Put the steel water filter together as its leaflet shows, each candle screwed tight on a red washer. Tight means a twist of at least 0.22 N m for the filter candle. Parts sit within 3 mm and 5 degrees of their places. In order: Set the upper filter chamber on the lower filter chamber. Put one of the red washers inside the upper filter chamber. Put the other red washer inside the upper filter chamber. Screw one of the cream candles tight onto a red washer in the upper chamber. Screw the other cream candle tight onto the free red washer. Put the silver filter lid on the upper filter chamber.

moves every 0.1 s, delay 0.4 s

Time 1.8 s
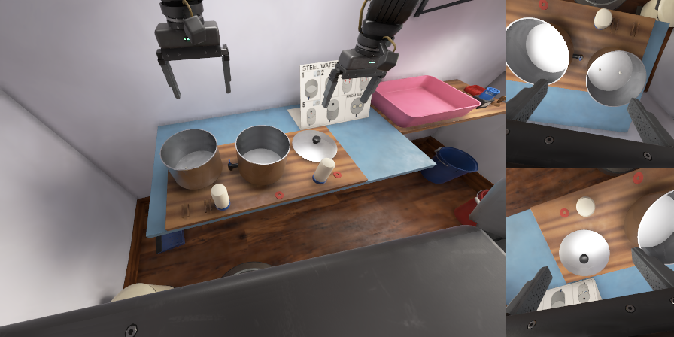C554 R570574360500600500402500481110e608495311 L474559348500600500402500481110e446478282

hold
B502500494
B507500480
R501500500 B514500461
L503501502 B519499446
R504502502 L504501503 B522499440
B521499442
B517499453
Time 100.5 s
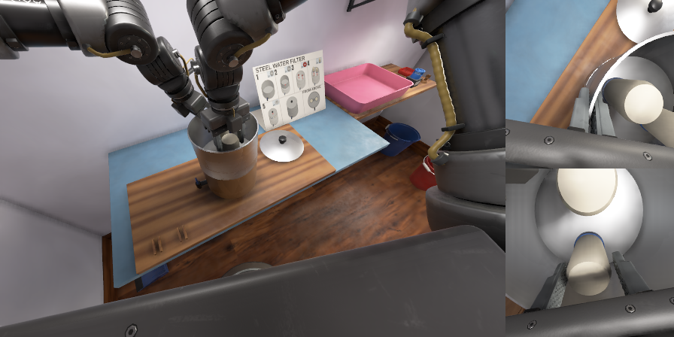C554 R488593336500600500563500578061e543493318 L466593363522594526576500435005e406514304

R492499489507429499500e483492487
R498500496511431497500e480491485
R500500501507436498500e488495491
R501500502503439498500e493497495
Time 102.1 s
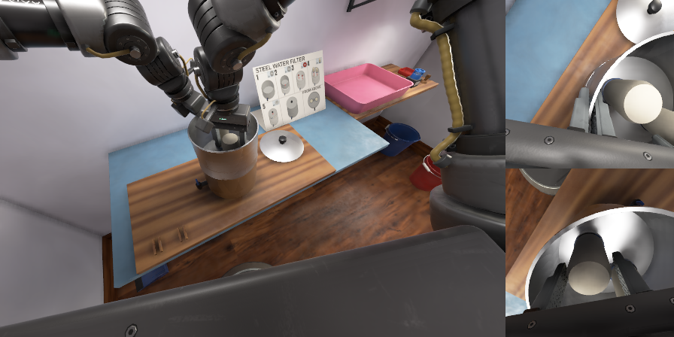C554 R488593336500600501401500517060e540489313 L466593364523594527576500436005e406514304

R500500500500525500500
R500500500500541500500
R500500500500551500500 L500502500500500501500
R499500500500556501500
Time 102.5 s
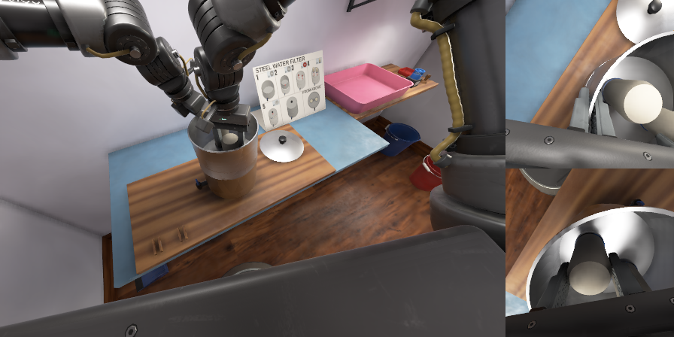C554 R488593336500600500402500520051e540489313 L466593364523594526576500436005e406514304

R499500500500558501500
R499500500500560501500e506509509
R499500500500560501500
R499500500500559501500
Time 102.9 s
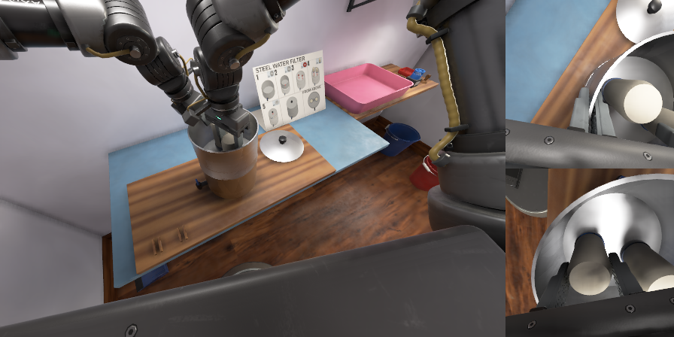C554 R488593336501600500435500576051e542493317 L466593364523594526576500435005e406514304

R499500500501559501500 L500502501500500501500
R499500500501559501500
R501500501499560500500e505510509
R502500501497561500500
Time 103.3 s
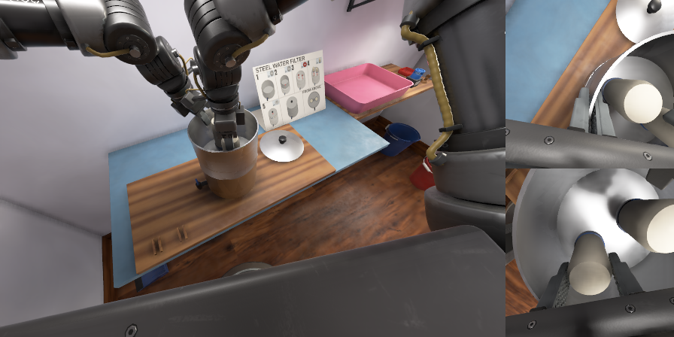C554 R488593336501600500512500599051e544496321 L466593364523594526576500435005e406514304

R503501501495562499500
R500500500499559500500
R499500500500559500500e502509506
R499500500500559500500 L500502501
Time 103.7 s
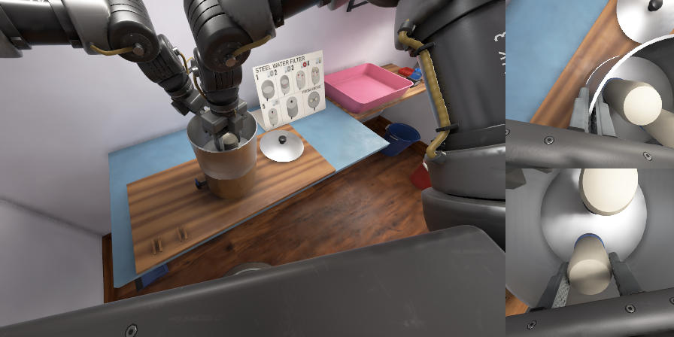C554 R488593336499600501580500560052e546501325 L466593364522594525576500435005e407513304

R499500500500559501500 L500502501501500500500
R499500500500559501500e501506504
R499500500500559501500e500500500
R499500500500558501500
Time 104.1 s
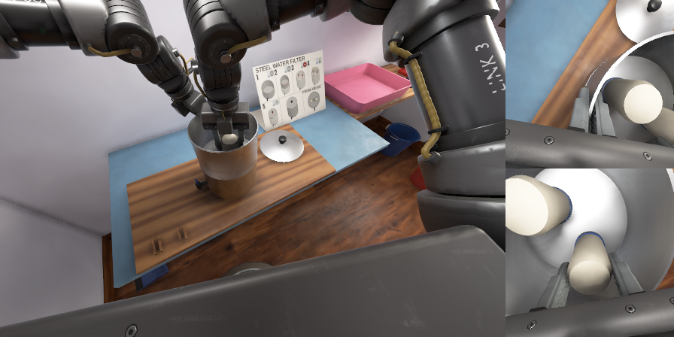C554 R488593336500600500598500481051e547505328 L466593364523594525576500435005e406514304

R499500500501558501500e500498499
R499500500501554501500
R499500500501546501500e500500500
R499500501501535501500
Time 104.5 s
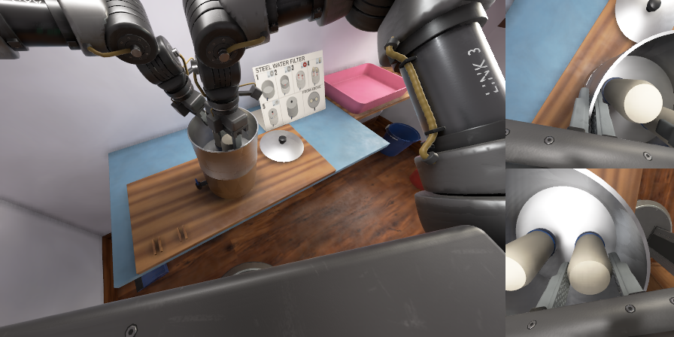C554 R488593336500600500554500416051e547507329 L466593364523594525575500434005e406514304

R499500501501526501500e499495497
R499500501501516500500
R499500501501508500500
hold
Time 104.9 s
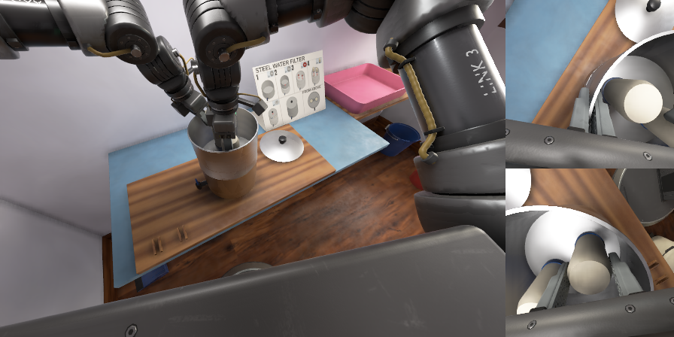C554 R488593336500600500491500400051e547507329 L466593364523594525575500434005e406514304

hold
R499500501501508500500
R499500501501515500500e500500500
R499500501501513500500
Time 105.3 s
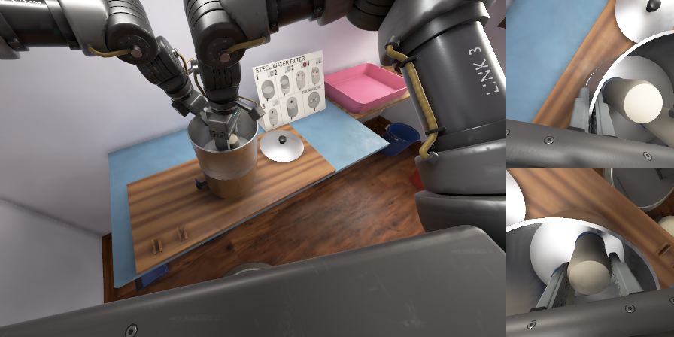C554 R488593336500600500475500403051e547506328 L466593364523594526575500434005e406514304

hold
hold
hold
R499500501501508500500
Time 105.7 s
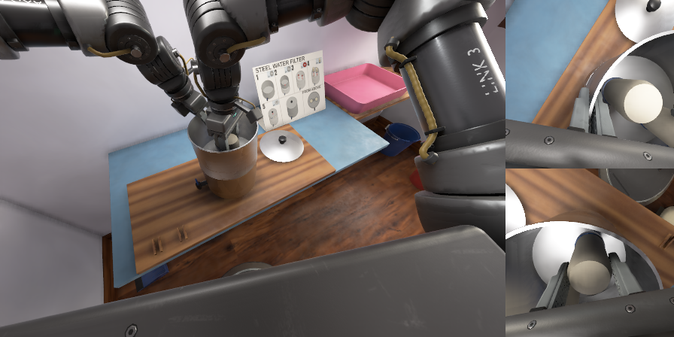C554 R488593336500600500462500408051e547506329 L466593364523594526575500434005e406514304

R499500501501515500500
R499500501501513500500
hold
hold
